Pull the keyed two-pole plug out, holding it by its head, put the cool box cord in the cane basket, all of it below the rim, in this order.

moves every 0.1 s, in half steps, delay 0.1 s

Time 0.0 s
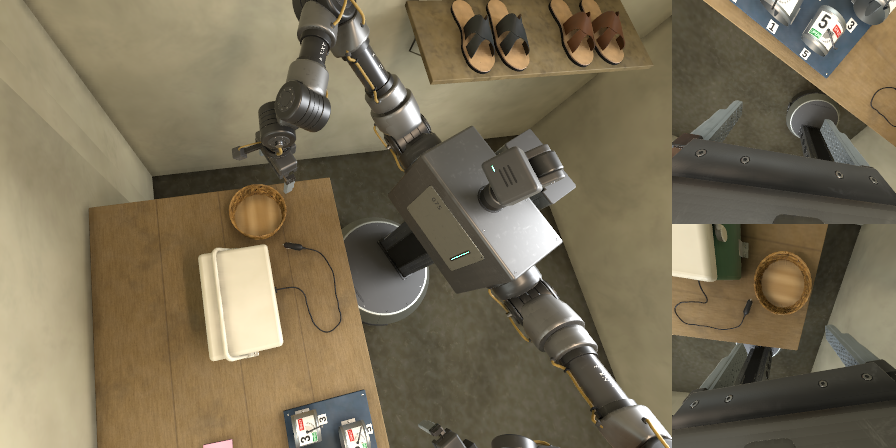C570 R506717351500600500445500583110e526638410 L608729187500600500444500583110e668643193

hold
B495500494
B482500479
R503498505 L502498502 B467501462
L505494509 B459502452
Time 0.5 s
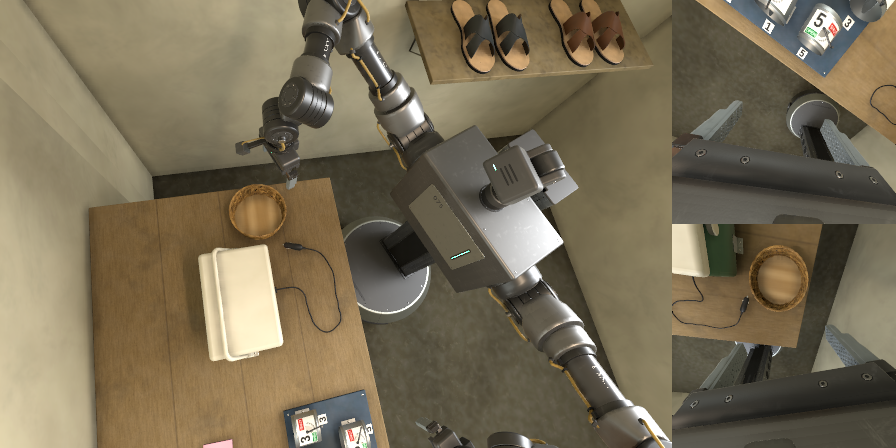C570 R509718357501600501447500585110e530638413 L606729189501600501447500585110e668643194

B461502455
B474501471
hold
R487504482 L492512485
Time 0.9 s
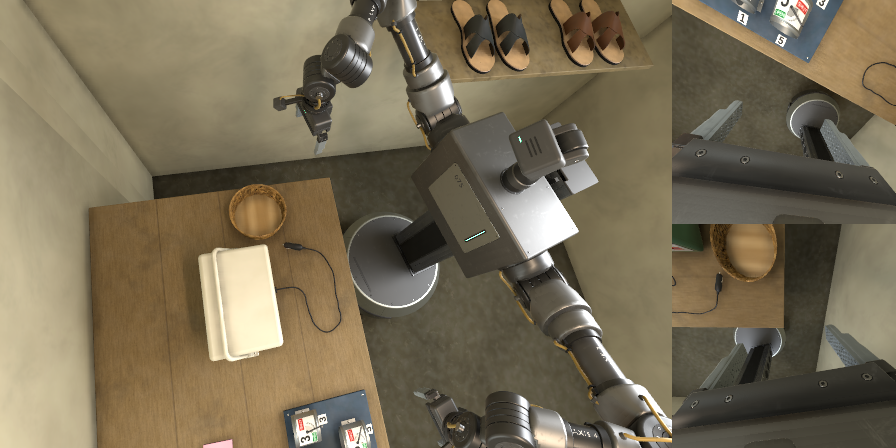C570 R527716381499600499457500590110e554639434 L604727204499600499457501590110e663643199

R488504486
hold
hold
hold
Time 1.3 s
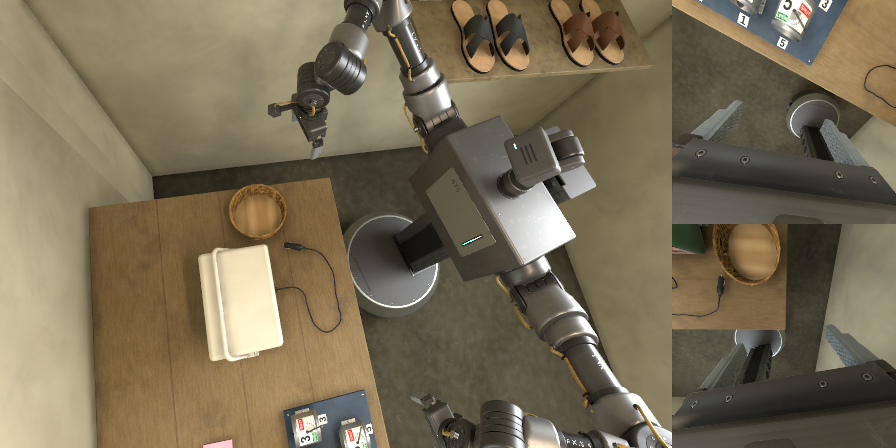C570 R525717378500600500457500590110e553638434 L603729201500600500457500590110e664643199

L498500500
hold
hold
hold
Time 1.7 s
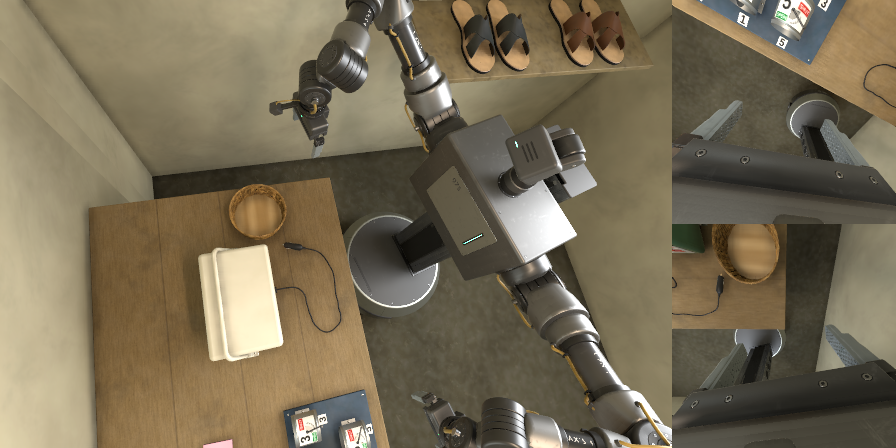C570 R525717378500600500457500590110e554638434 L603729201500600500457500590110e664643199

hold
R502498502 L502496502
R498492498e500492500 L500492498e500492500
R498482498e500482500 L498484498e500482500
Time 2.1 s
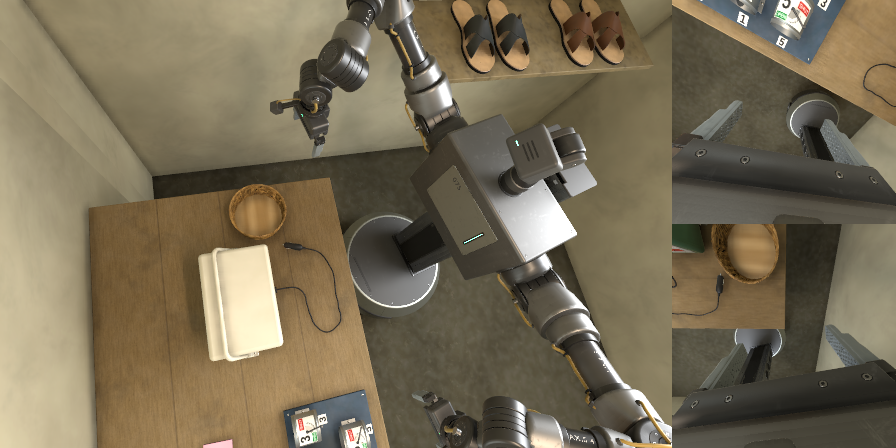C570 R525717379500600500457500590110e554638434 L603728202500600500457500590110e664643199

R500470500e500470500 L500470500e498470500
R502460502e500460500 L502460502e500460500
R502450502e502452500 L502450502e500452500
R500442500e504446499 L500442500e502448502
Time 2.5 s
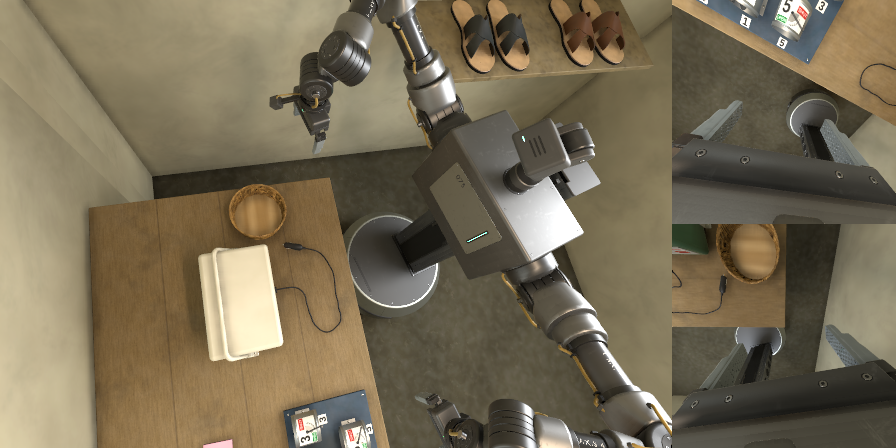C570 R525710378500600500457500590110e554633434 L603722202500600500457500590110e664638199

R500444498e504448499 L500444498e501448504
R500448498e502452498 L500448498e502450502
R500454500e500454500 L500454500e500454500
R500454502e500454500 L500454502e500454500
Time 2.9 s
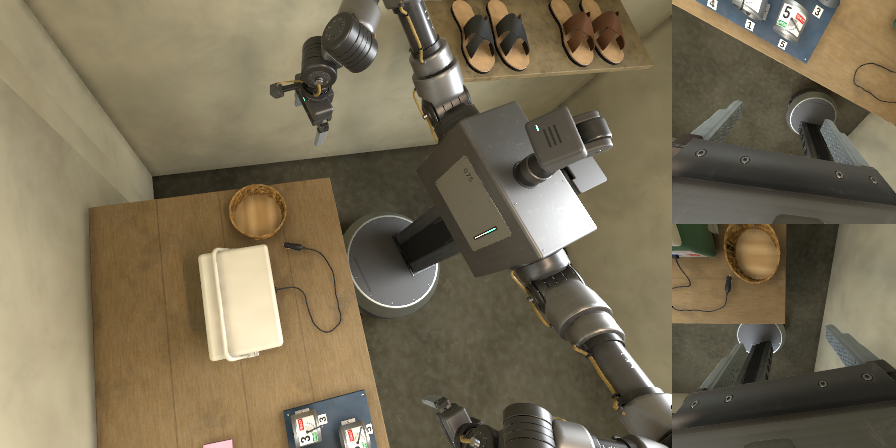C570 R525700378500600500457500590110e555623434 L603712201500600500457500590110e664628200

R500456502e500454500 L500456502e500454500
R500454500e500454500 L500454500e500454500
R500456500e498456500 L500454500e500456500
R500456500e498456500 L500456500e500456500
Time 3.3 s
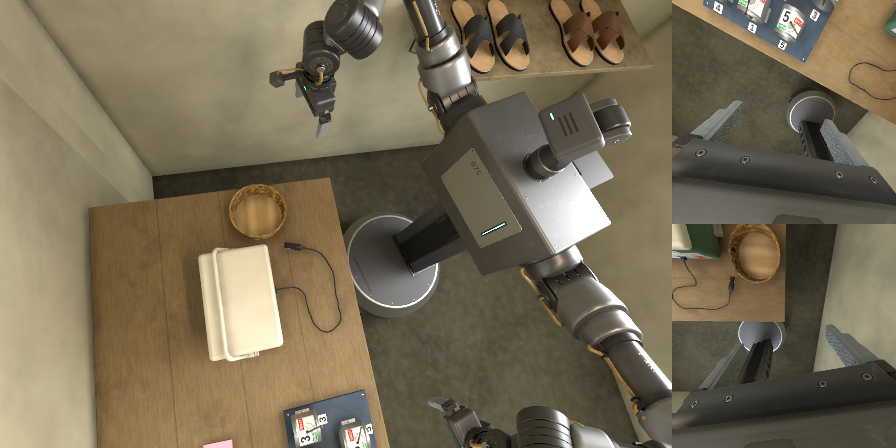C570 R525691378500600500457500590110e555614434 L603703202500600500457500590110e664619200

R500454500e500454500 L500454500e500454500
R502456500e500454500 L500456500e500454500
R502454500e500454500 L500454500e500454500
R500456500e498456500 L502456500e500456498
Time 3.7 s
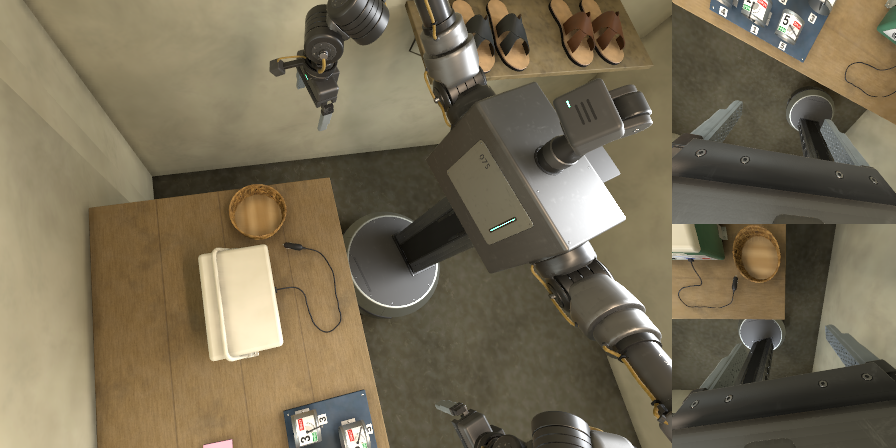C570 R525683378500600500457500590110e554606434 L603694202500600500457500590110e664610200

R500454500e498454500 L502454500e500454498
R500452500e500452500 L500452500e500452500
R500452500e500452500 L500454500e500452500
R500452500e500452500 L500452500e500452500
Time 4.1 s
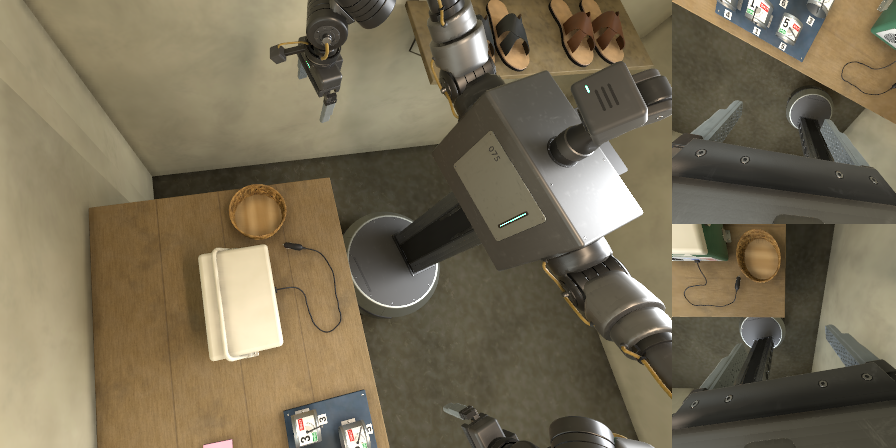C570 R525673378500600500457500590110e554597434 L603685201500600500457500590110e664601200

R500452500e500452500 L500452500e500452500
R500450500e500452500 L500450500e500452500
R500454500e500452500 L500452500e500454500
R500460500e498456502 L500460500e498456498
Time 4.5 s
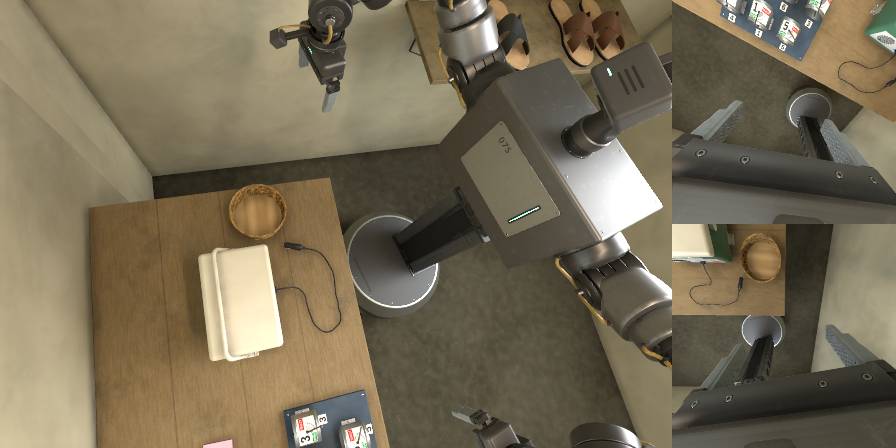C570 R525664378500600500457500590110e554587434 L603676201500600500457500590110e664592200

R500470500e494462501 L500470500e497462495
R500480500e496476501 L500482500e499476496
L500492500
hold
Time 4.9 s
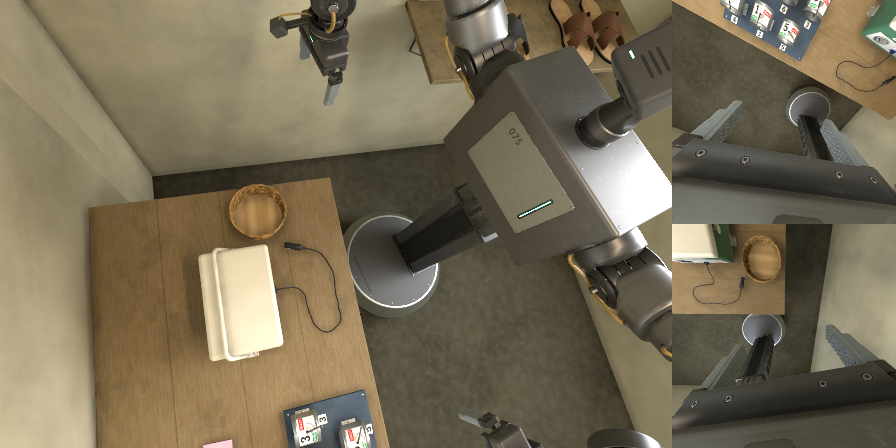C570 R525659378500600500457500590110e554580434 L603670202500600500457500590110e664585199

hold
hold
hold
R503516507491492503460
R504536513483482507460 L500498500
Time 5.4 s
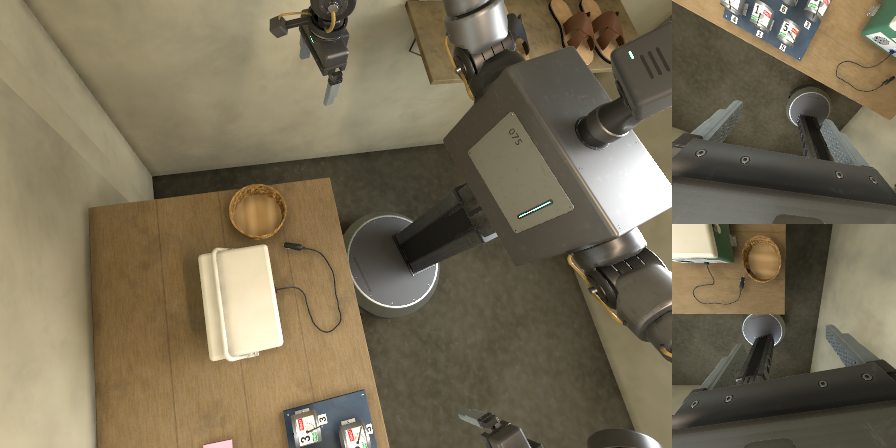C570 R525659378500600500457500590110e554580434 L603670202500600500457500590110e664585199

R504560523472474510460
R506572529464468513460
R509580532459464514460
R509580530459462516466
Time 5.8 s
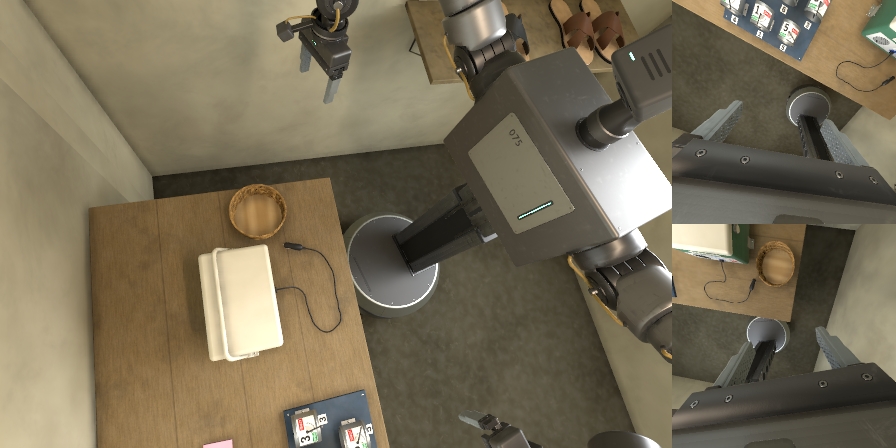C570 R526669381496599484443511582079e555593450 L603670201500600500457500590110e664585199

R510580526459462516500
R511582522459464516500
R512590512459466516500
R510598502459468518500e566702541
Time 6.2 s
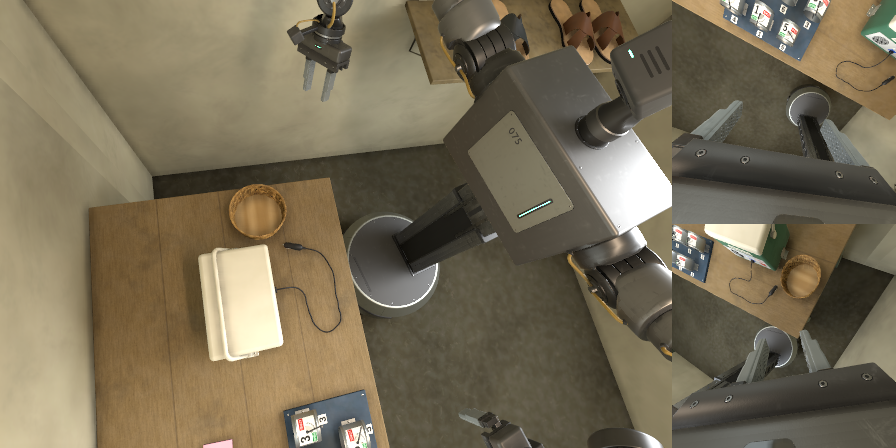C570 R528684387494589455423524559045e562628471 L603670202500600500457500590110e664585199

R503608480459476518500e562666518
R498614461463486516500e554628504
R492606432472498514500e522584491
R487596413480510509500e496574477
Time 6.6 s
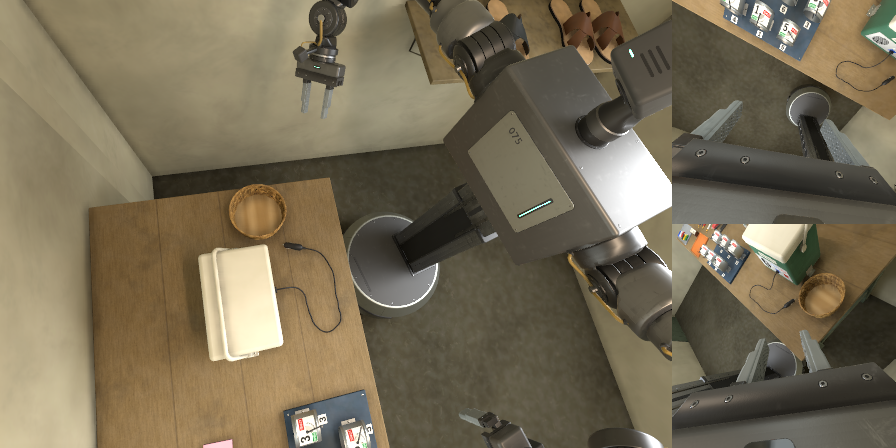C570 R529705384495573432412529538045e573661476 L603670202500600500457500590110e664585199

R482586398487520506500e479596456
R478578393491528503500e478626434
R481572390496530501500e479638414
R483570388500530498500
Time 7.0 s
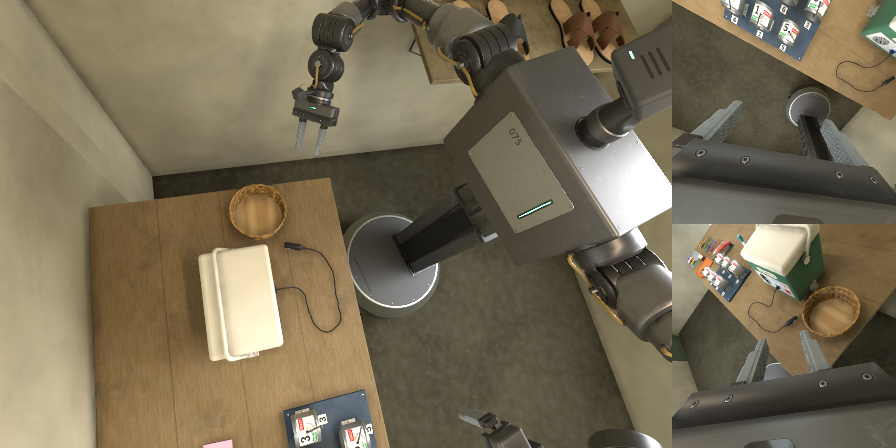C570 R526722366484565426415529544045e571679469 L603670201500600500457500590110e664585199

R487568387504530499500
R490566385509532497500
R494562386513532496500
R494562384515532494500
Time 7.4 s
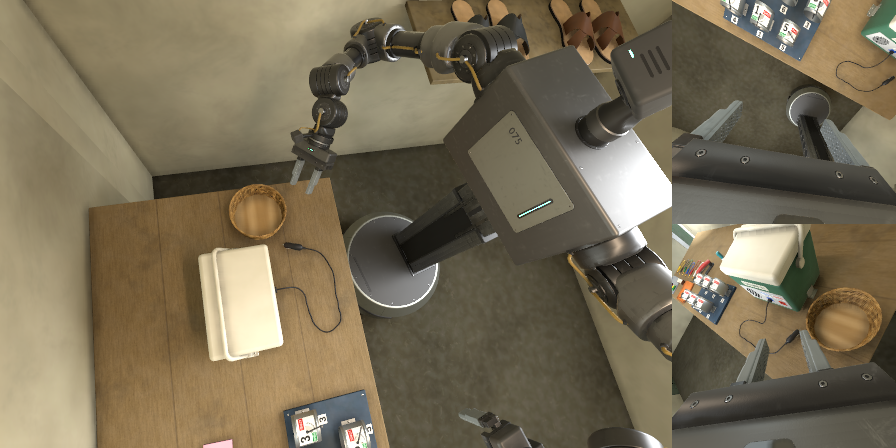C570 R523736345471567431425529560045e568704448 L603670202500600500457500590110e664585199

R498558386519532493500
R502558387522532491500
R502554387522532491500
R504556387522532489500
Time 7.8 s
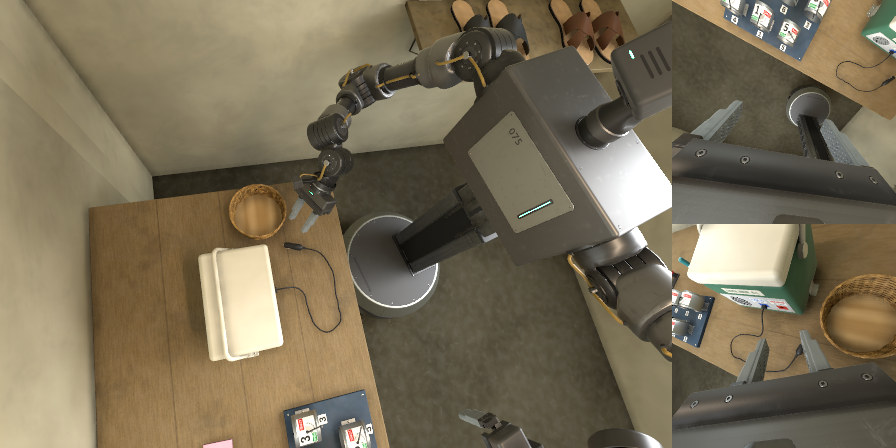C570 R523748322462575447441524577045e563718418 L603670202500600500457500590110e664585199

R503560389524534492500
R501566391523534494500
R495580402522534499500
R487586415521532505500
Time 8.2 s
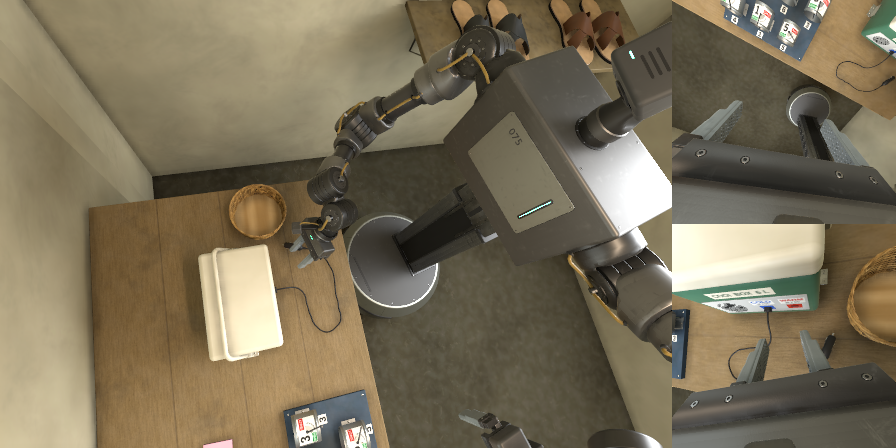C570 R524760300457584467460515590045e561721389 L603670201500600500457500590110e664585199

R481582438519526509500
R482564457513520508500e483462412
R487538480507512505500
R493514495
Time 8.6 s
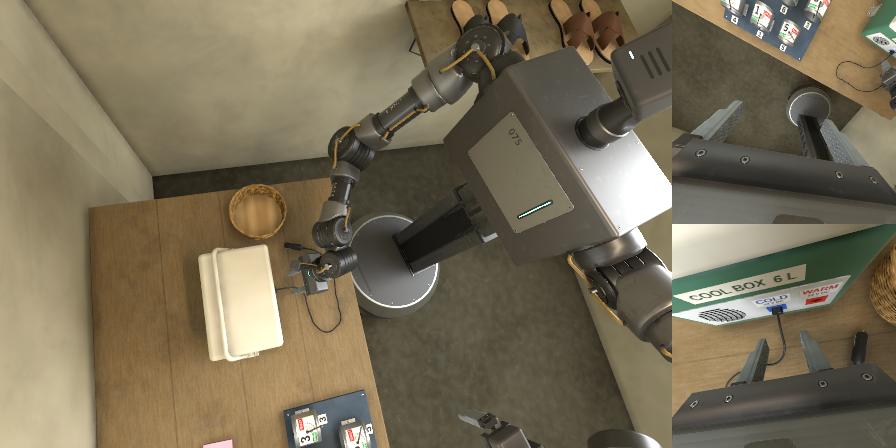C570 R522775286450585487476501597045e556713368 L603670201500600500457500590110e664585199

hold
hold
hold
hold
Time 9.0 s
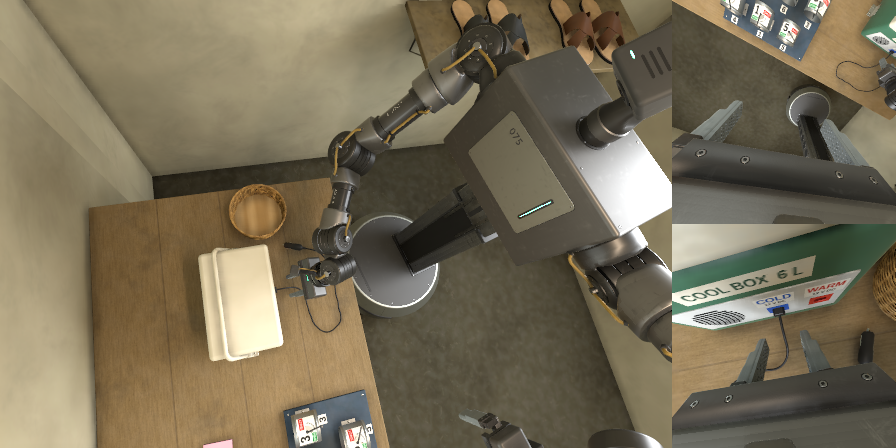C570 R521776285448585489478500598045e556712365 L603670202500600500457500590110e664585199

R488506498500500500489
R476512496
R468514495
R468514495
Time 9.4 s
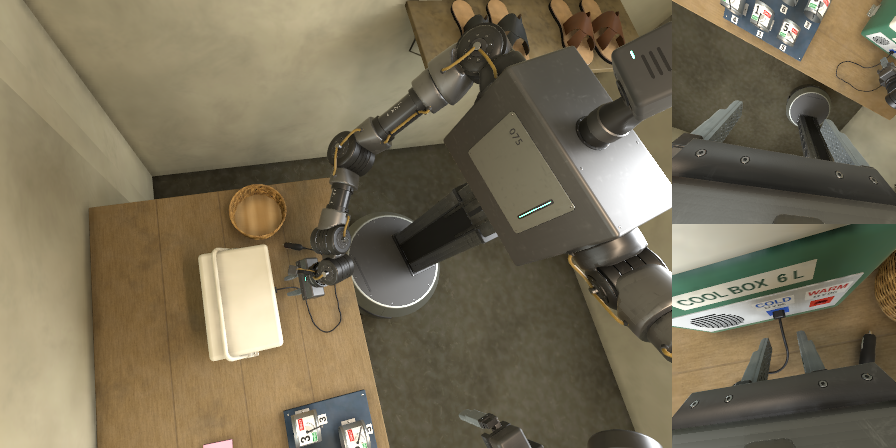C570 R519778285448585489478500598034e555711364 L603670201500600500457500590110e664585199

R470512495
R472512496
R481508495
R488504498
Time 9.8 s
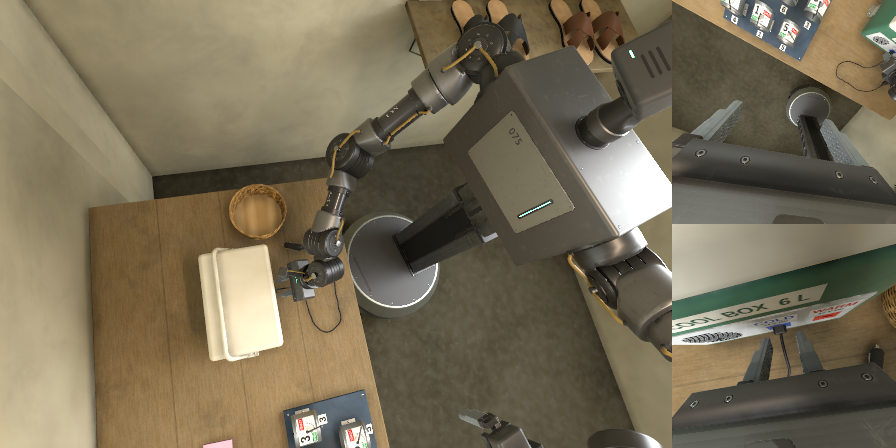C570 R513780284448585489478500598034e554709361 L603670201500600500457500590110e664585199

R494502499
hold
hold
R502500500500500500466
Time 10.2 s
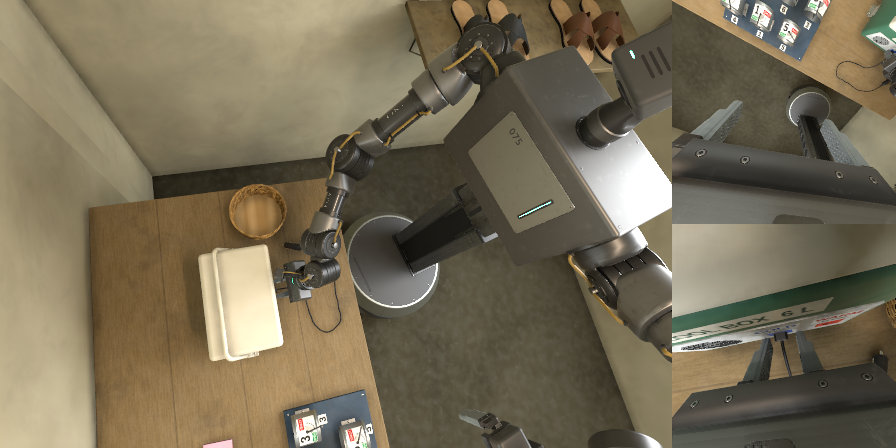C570 R511781284448585489478500598034e554708360 L603670201500600500457500590110e664585199

hold
hold
R500500502
hold
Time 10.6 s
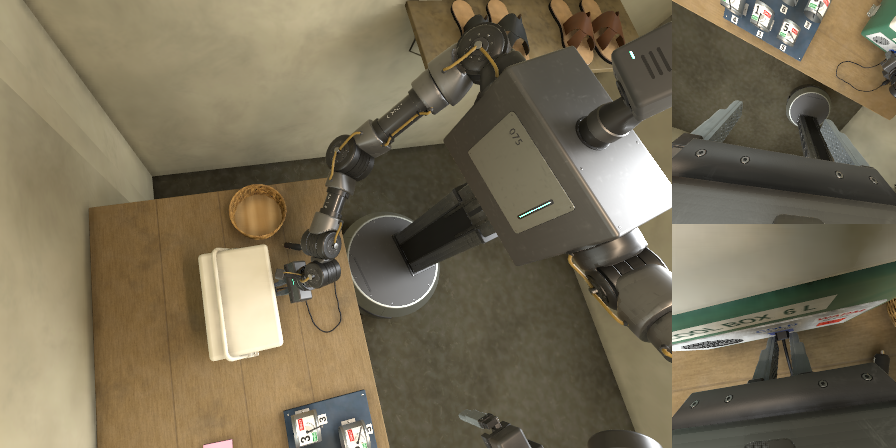C570 R512781283448585489478500598017e554708360 L603670201500600500457500590110e664585199

hold
R501500504
R507500505
R513500508
R523500510
R533500511
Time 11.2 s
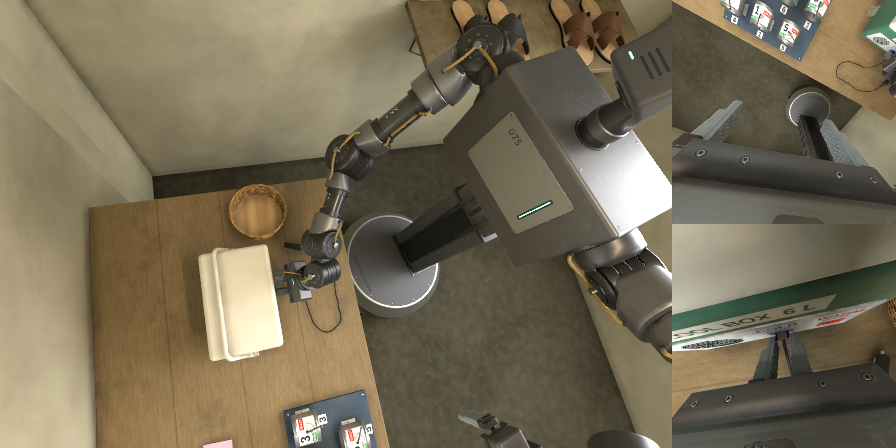C570 R512781283448585488478500598017e554708361 L603670201500600500457500590110e664585199

R541500512
R543500513
R535498508
R521502505500500500500
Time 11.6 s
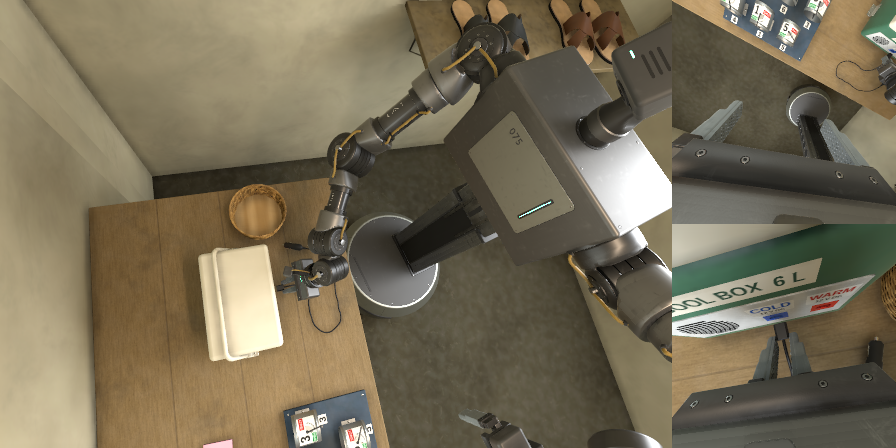C570 R518781285448585489479500598017e555711364 L603670202500600500457500590110e664585199

hold
R500500500
hold
hold
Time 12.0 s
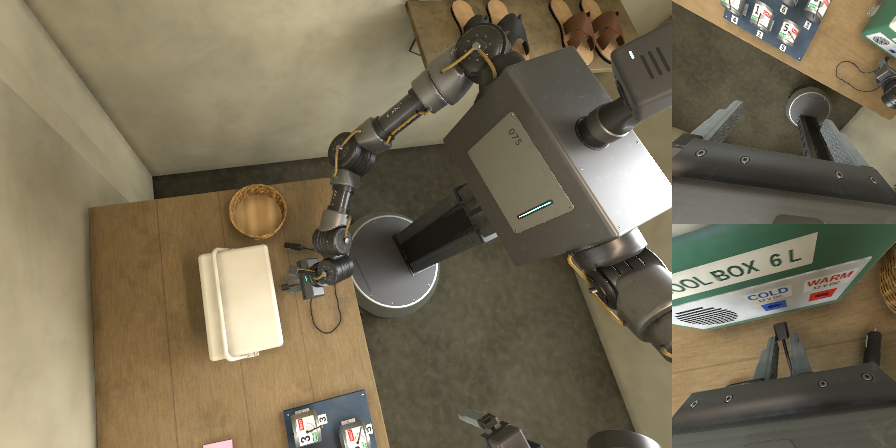C570 R520781286448585489478500598017e556712365 L603670201500600500457500590110e664585199

hold
R499476508499492506500
R498448514498482512500
R494414523493468517500e450480575
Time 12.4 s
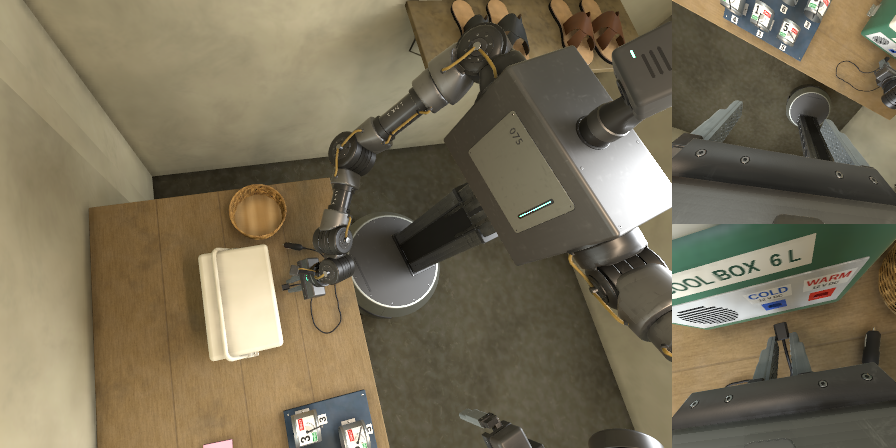C570 R521780286447584488477500597017e555712366 L603670201500600500457500590110e664585199

R496394528489456519500e434464597
R497382534483448516500e432454611
R499382532482448511500e442450612
R499380532483450507500e453448606
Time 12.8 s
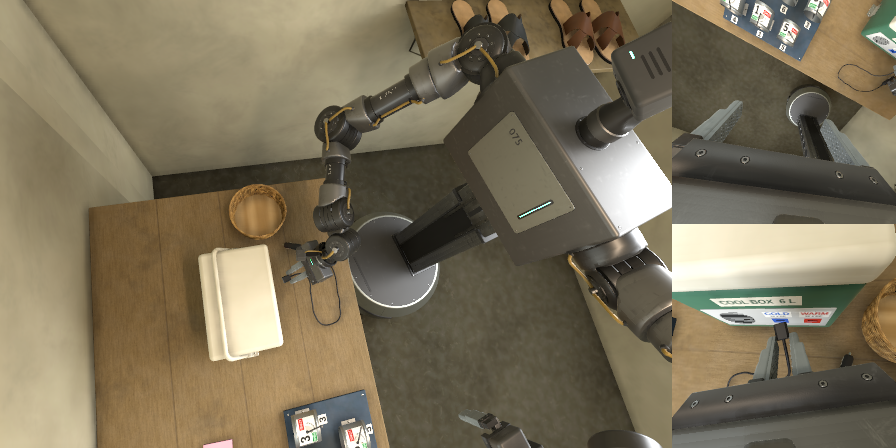C570 R520761291444576468452502588017e544707383 L603670201500600500457500590110e664585199

R499378530483454507500e459444595
R499380530485458506500e463440583
R501382531487462504500e465436571
R499378532489466504500e464428563
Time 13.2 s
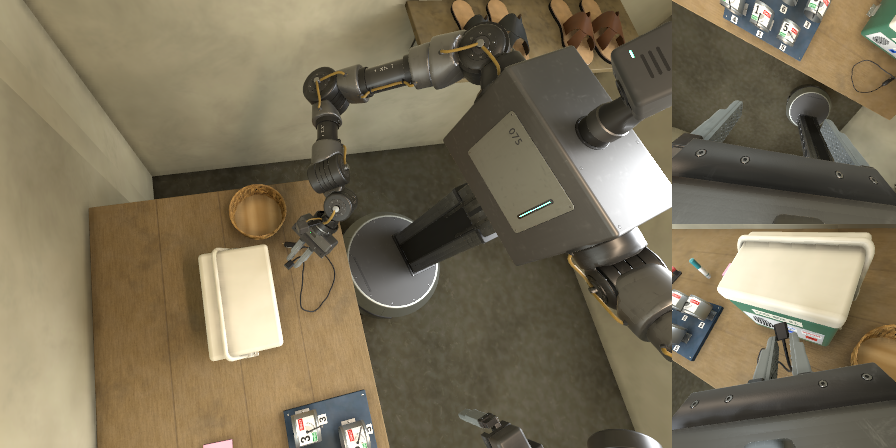C570 R520738297454569444428508569017e536696402 L603670201500600500457500590110e664585199

R501378535489470504500e467422558
R502380537491472505500
R502380537493474505500
R504380539493476507500
